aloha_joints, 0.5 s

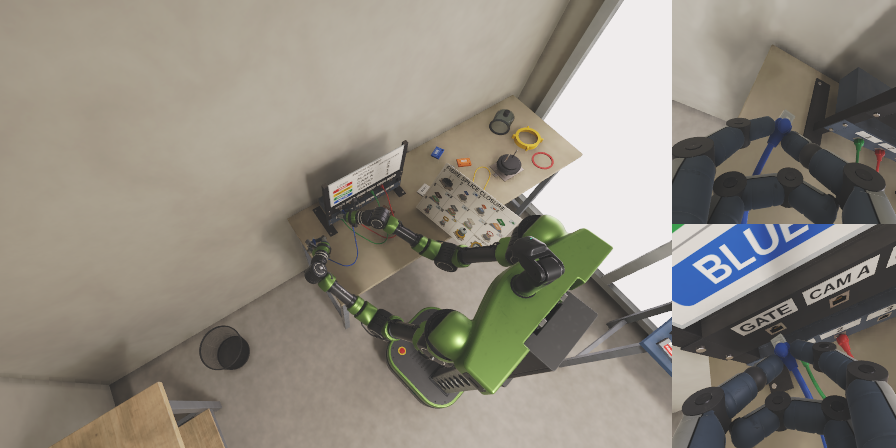R joints -20 27 85 17 -46 122, 764 8 1017, 68 -7 -73, -40 -87 -28, 0, tips 0 -9 146, 12 13 148, -12 -22 98. L joints 12 24 88 -116 77 -103, 743 205 1022, 67 -24 -70, 2 -94 35, 0, tips 0 6 144, 12 -16 146, -12 22 97. Torso joints 648. Base. Camera 141 541 2552, 36 -27 -89, -68 -73 -5
[0.201, 0.416, 1.539, -2.022, 1.347, -1.796, 0.00, 0.000, 0.006, 0.144, 0.012, -0.016, 0.146, -0.012, 0.022, 0.097, -0.351, 0.464, 1.486, 0.289, -0.795, 2.121, 0.00, 0.000, -0.009, 0.146, 0.012, 0.013, 0.148, -0.012, -0.022, 0.098, 0.648, 0.000, 0.000, 0.000]

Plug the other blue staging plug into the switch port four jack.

[0.201, 0.416, 1.539, -2.022, 1.348, -1.795, 0.00, 0.000, -0.009, 0.136, 0.012, 0.006, 0.137, -0.012, 0.022, 0.097, -0.337, 0.477, 1.463, 0.331, -0.796, 2.078, 0.00, 0.000, -0.001, 0.142, 0.012, -0.005, 0.140, -0.012, -0.022, 0.097, 0.648, 0.000, 0.000, 0.000]
